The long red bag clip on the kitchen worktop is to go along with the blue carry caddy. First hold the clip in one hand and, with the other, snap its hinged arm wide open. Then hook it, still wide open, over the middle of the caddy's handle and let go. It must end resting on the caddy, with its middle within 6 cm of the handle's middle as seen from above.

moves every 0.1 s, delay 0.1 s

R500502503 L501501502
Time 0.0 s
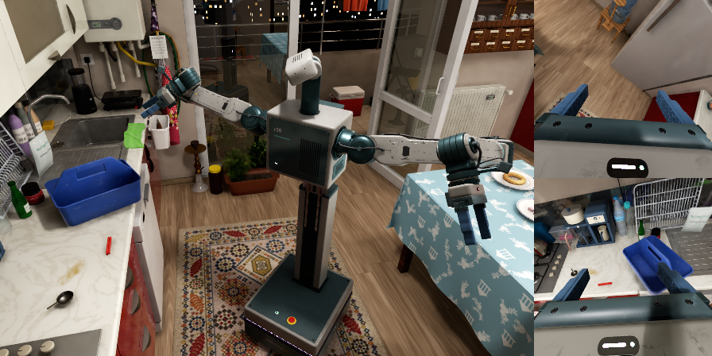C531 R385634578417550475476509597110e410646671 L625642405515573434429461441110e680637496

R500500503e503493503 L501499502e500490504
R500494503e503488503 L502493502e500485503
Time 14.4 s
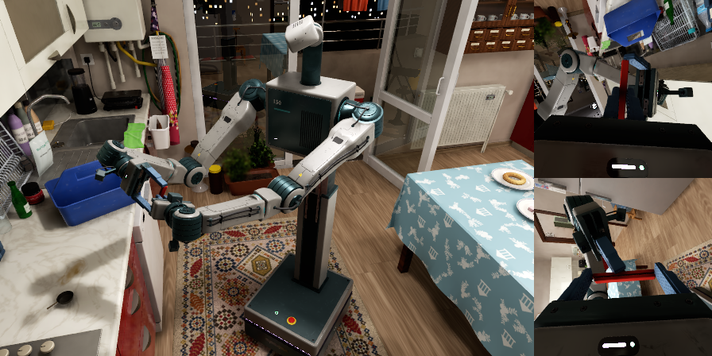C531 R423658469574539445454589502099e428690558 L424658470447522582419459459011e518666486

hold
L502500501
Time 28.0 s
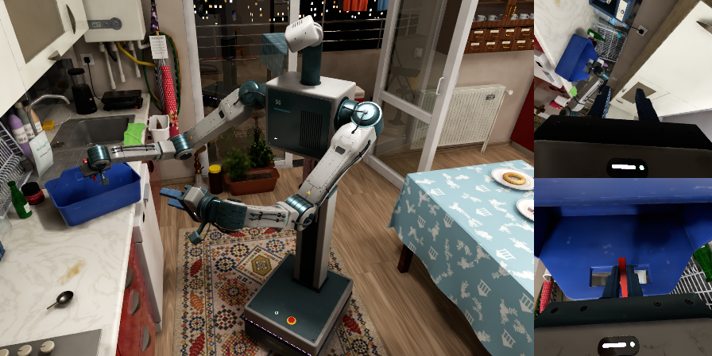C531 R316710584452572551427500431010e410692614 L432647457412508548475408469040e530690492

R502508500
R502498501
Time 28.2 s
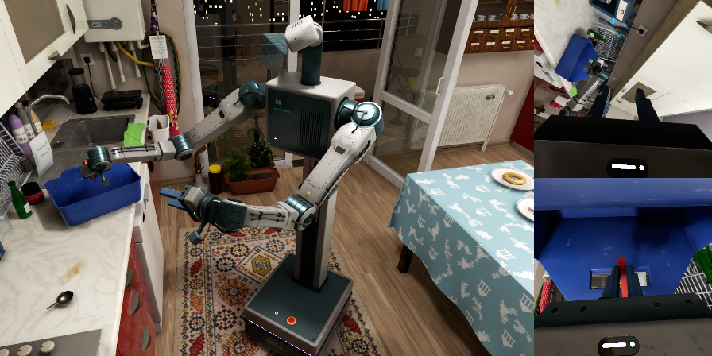C531 R316711584452572551427500431010e411692614 L432647457412508548475408469040e530690492

hold
hold
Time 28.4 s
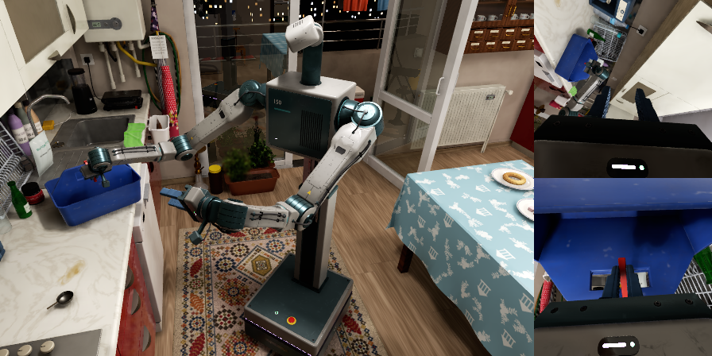C531 R316711584452571551427500431010e411692614 L433647457412507548475408469040e530690492

R501498501
hold
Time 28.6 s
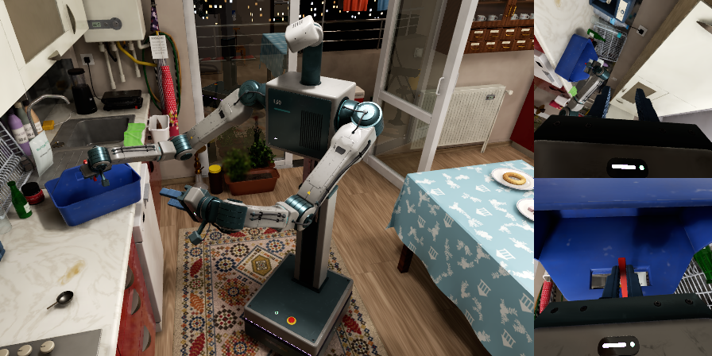C531 R316711584452572550427500431010e410692614 L432647457412508548475408469040e530690492

hold
R502500500500500501540
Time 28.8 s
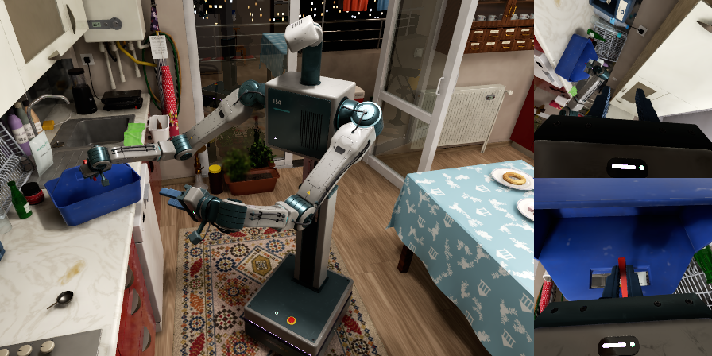C531 R316710584452572551427500431010e410692614 L432647457412508548475408469040e530690492

R502500500
hold
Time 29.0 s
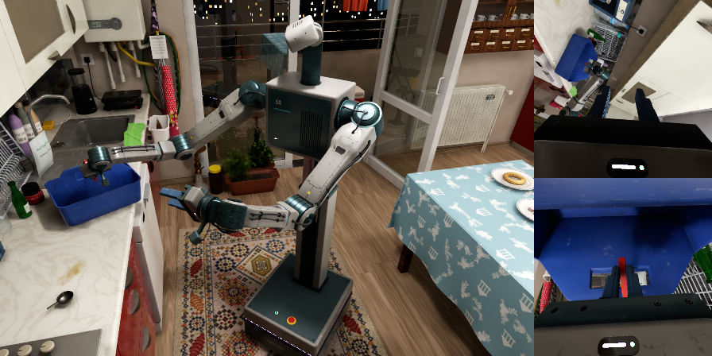C531 R316711584452572551427500431010e410692614 L432647457412508548475408469040e530690492

hold
hold
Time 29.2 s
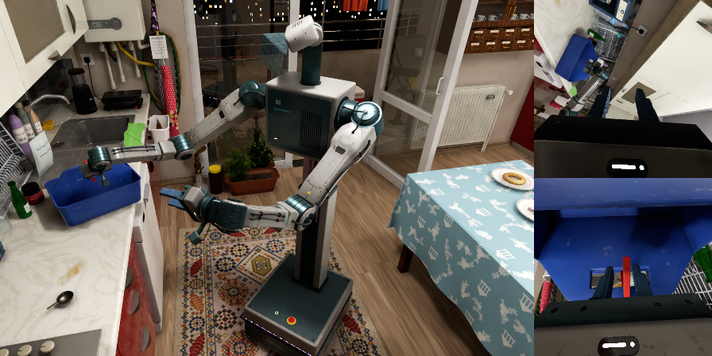C531 R316711584452572550427499431040e410692614 L432647457412508548475408469040e530690492

hold
R503497499
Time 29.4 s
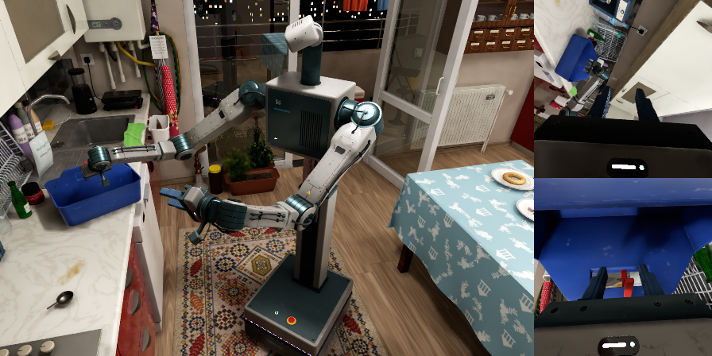C531 R316711584452571551427499431050e410692614 L432647457412508548475408469040e530690492

R506492496
R510482491
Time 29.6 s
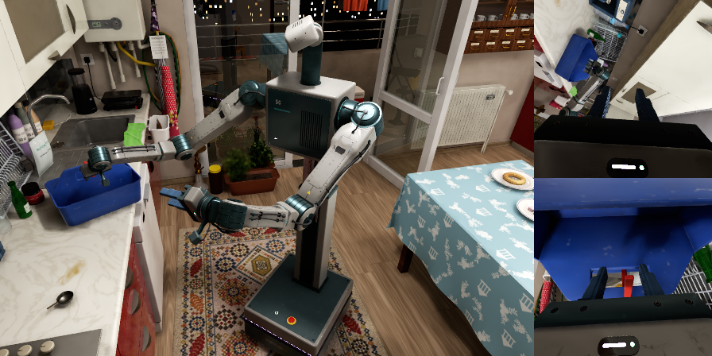C531 R317710584452571551427499431050e410692614 L432647457412508548475408469040e530690492

R514469485
R515456482
